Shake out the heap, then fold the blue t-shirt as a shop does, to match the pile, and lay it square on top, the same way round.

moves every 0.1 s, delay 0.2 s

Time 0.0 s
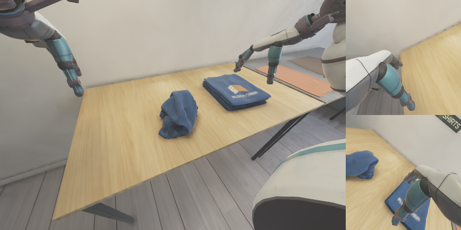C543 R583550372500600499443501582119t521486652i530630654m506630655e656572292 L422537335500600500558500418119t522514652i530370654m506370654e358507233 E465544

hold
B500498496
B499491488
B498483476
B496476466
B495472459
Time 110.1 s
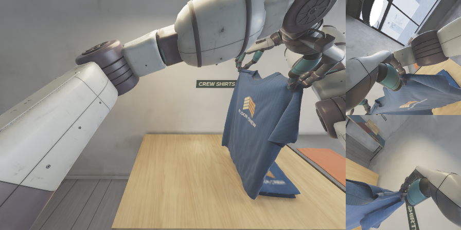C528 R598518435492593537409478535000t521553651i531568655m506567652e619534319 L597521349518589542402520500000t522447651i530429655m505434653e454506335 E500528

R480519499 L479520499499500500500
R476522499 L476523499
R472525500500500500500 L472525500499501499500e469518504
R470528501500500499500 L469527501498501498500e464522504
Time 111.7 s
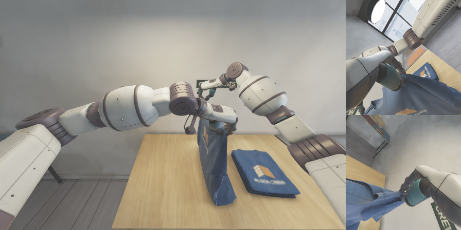C528 R547568436497593537408483536000t521553651i531568655m506567652e615571319 L546571350532589532406533503000t522447651i530429655m505434653e393554330 E500528

R479522500500500499500 L479522501499501498500
R482520500 L481520500498501498500e479511486
R484518500 L484518499e482508487
R486516500 L486516500499500499500e485508489
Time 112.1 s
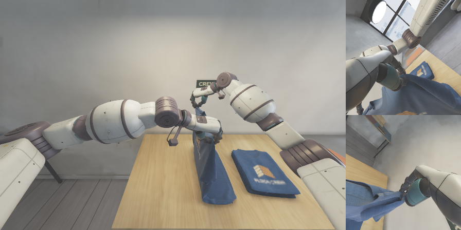C528 R537580436498593537408484536000t521553651i531568655m506567652e612577319 L536582350536589529407537503000t522447651i530429655m505434653e382561323 E500528

R487513500 L487514500499501499500
R489514500500500499500 L488514500499501499500
R493507500 L494507501
L498501501
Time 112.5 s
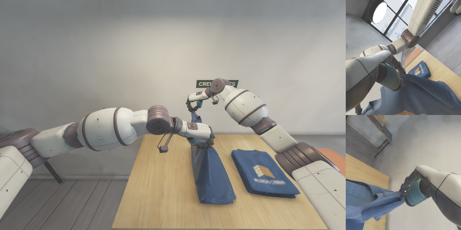C528 R531586436499593537408484536000t521553651i531568655m506567652e610580320 L530588350538588528408539504000t522447651i530429655m505434653e376565318 E500528

hold
hold
hold
hold
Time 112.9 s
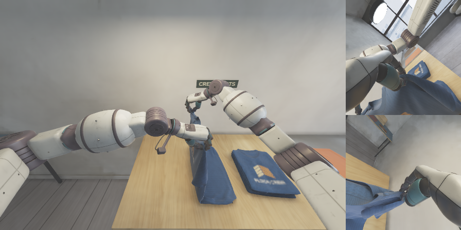C528 R531586436499593537408484536000t521553651i531568655m506567652e609580320 L530588350538588528408538504000t522447651i530429655m505434653e375565318 E500528

hold
hold
hold
hold
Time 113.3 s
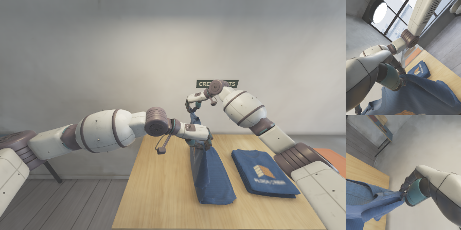C528 R531586436499593537408484536000t521553651i531568655m506567652e609580320 L530588350538588528408538504000t522447651i530429655m505434653e375565318 E500528

hold
hold
hold
hold
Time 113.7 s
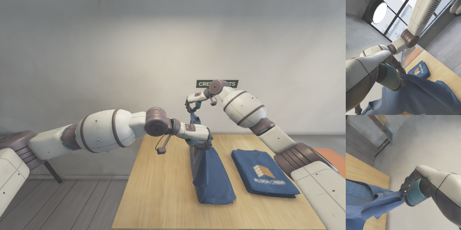C528 R531586436499593537408484536000t521553651i531568655m506567652e609580320 L530588350538588528408538504000t522447651i530429655m505434653e375565318 E500528

hold
hold
hold
hold
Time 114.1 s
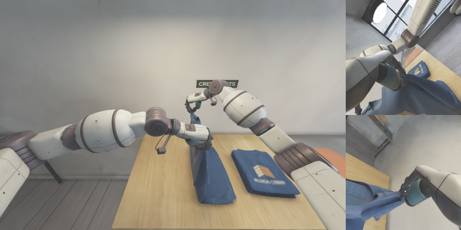C528 R531586436499593537408484536000t521553651i531568655m506567652e609580320 L530588350538588528408538504000t522447651i530429655m505434653e375565318 E500528

hold
hold
hold
hold
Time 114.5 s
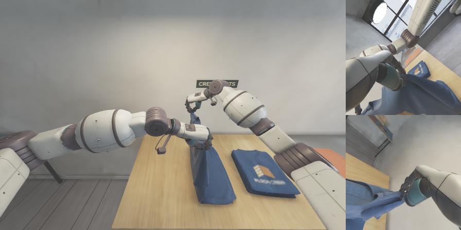C528 R531586436499593537408484536000t521553651i531568655m506567652e609580320 L530588350538588528408538504000t522447651i530429655m505434653e375565318 E500528

hold
hold
hold
hold
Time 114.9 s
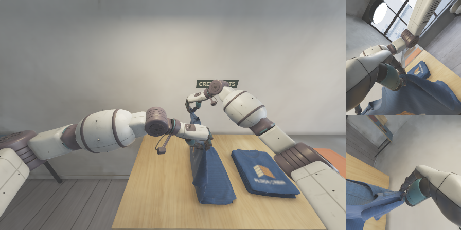C528 R531586436499593537408484536000t521553651i531568655m506567652e609580320 L530588350538588528408538504000t522447651i530429655m505434653e375565318 E500528

hold
R496504500 L495505500
R491509500 L491510500499500499500
R488513500 L488512500
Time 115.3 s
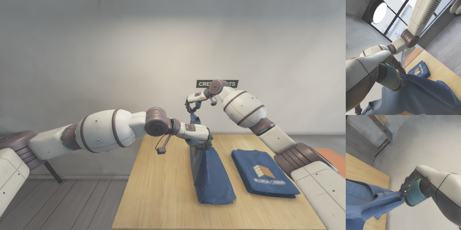C528 R531586436499593537408484536000t521553651i531568655m506567652e609580320 L529589350538588528408538504000t522447651i530429655m505434653e374565318 E500528

R488512500500500499500 L487512500499500498500
R488512500 L488512500499501498500
R487514500 L487514499499501499500
R486515500 L486515500499501499500
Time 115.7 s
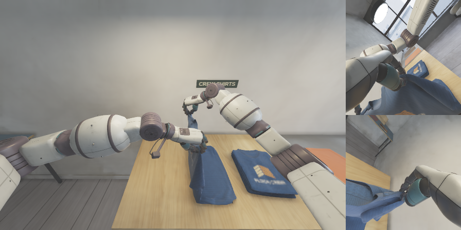C528 R526592436499593537408485536000t521553651i531568655m506567652e607583320 L524594350540588527409541504000t522447651i530429655m505434653e370568313 E500528

R485516500500500499500 L485516500499501498500
R483518500 L482518501498500498500
R481520500 L480519500498500498500
R479521500501500499500 L479521500498501498500
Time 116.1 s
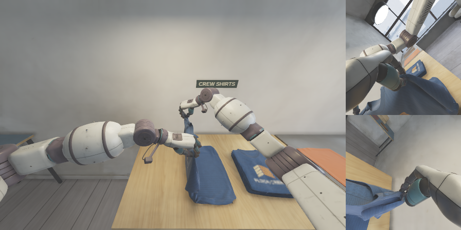C528 R519599436500593537408486536000t521553651i531568655m506567652e603586321 L518602350542587525410543504000t522447651i530429655m505434653e363572307 E500528

R478522499e489507502 L479523500499501498500
R477524499500500499500e488507503 L477524500498501497500
R475525500500500499500 L475525500498501497500
R473529500 L473528500498501497500
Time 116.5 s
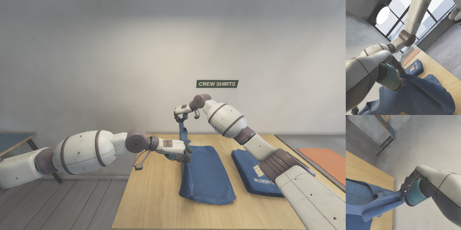C528 R508610436502593537407487535000t521553651i531568655m506567652e598590322 L507613350547586521412547504000t522447651i530429655m505434653e356577298 E500528

R472528500500500499500 L472528501498501497500
R471529500 L471529501498501497500e488515474
R470530500501500499500 L471530500498501497500
R469531499501500498500 L470531501498501497500
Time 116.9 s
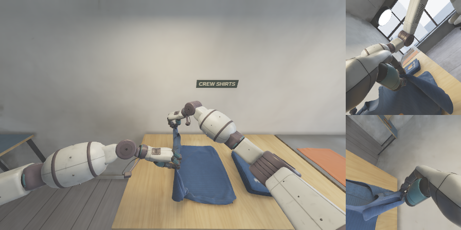C528 R496623436503593537407489535000t521553651i531568655m506567652e589595323 L494625350551584518414551504000t522447651i530429655m505434653e350584286 E500528

R468531499 L470531501497501497500
R469531500500500499500 L469530501497501497500
R469531500500500499500 L469531500498501497500
R469530500 L470531500498501498500e496510481
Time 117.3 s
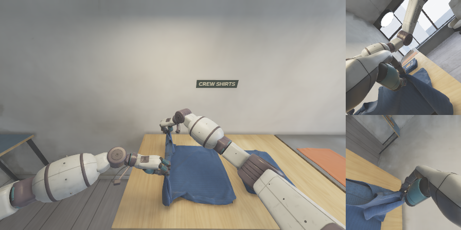C528 R484635436504593537407490535000t521553651i531568655m506567652e578600324 L483637350555582515417555503000t522447651i530429655m505434653e347593274 E500528

R469531499501500499500 L471530500498501498500e496507485
R470529500501500499500 L472528501499501498500
R471530500500500499500 L472529500498501499500
R472525500 L473525501498501499500
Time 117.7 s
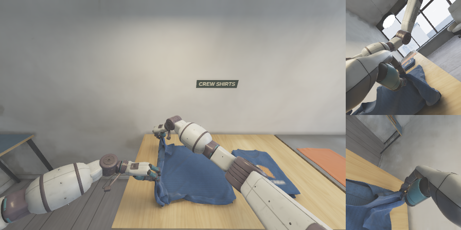C528 R469651436506593537407492535000t521553651i531568655m506567652e566605324 L468651350559580512419559503000t522447651i530429655m505434653e346597266 E500528

R473524499501500499500 L475524501499501499500
R475525499 L477524500499500498500
R476522500 L478522500499500499500e500504494
R478520500500500499500 L479520500499501499500e500502497
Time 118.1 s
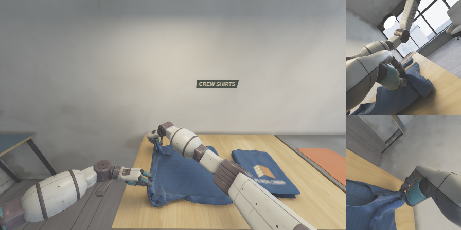C528 R457661436507593537407493535000t521553651i531568655m506567652e554607324 L457662350561579510421561503000t522447651i530429655m505434653e346601262 E500528

R480519499 L481518501499501499500
R481519499 L483518500
R483517500e480497500 L484516500499500499500
R484513500e484492503 L485513500
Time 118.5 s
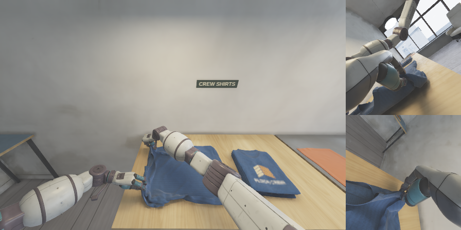C528 R448670436508593537407494535000t521553651i531568655m506567652e543607324 L449670350562578508422562503000t522447651i530429655m505434653e346603260 E500528

R485512499e486490504 L487513500499500500500
R487513499500500499500e486491504 L488513500499501500500e504509497
R487511500e486490505 L489511500499501499500e506513495
R488511500e486490504 L489511500
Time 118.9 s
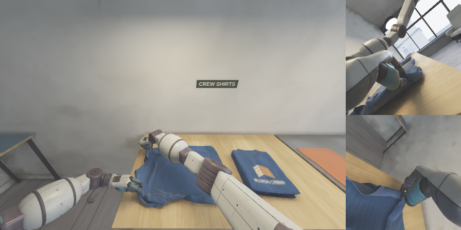C528 R443674436508592537407494535000t521553651i531568655m506567652e536604325 L444674351563577507423563503000t522447651i530429655m505434653e348606259 E500528

R489509500e486491503 L490509500
R493504500e491494501 L494504500500500500500
hold
hold
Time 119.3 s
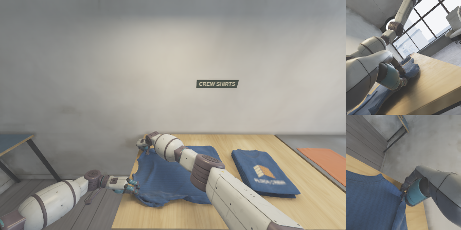C528 R439678436509592537407495535000t521553651i531568655m506567652e531600327 L440678350564576506423564502000t522447651i530429655m505434653e349608258 E500528

hold
hold
E499503
E494519
E487544
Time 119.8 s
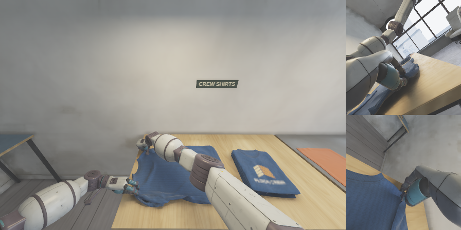C528 R439678436508592537407494535000t521553651i531568655m506567652e531600327 L440678350564577506423564502000t522447651i530429655m505434653e349608258 E500528

E481563
E481563
E487543
hold
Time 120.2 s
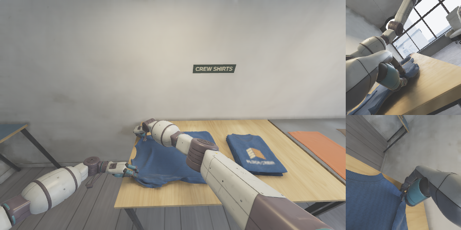C538 R427675435506592538405494530000t521553651i531568655m506567652e525596330 L433674349564577510423564498000t522447651i530429655m505434653e347605251 E497539

hold
hold
hold
hold
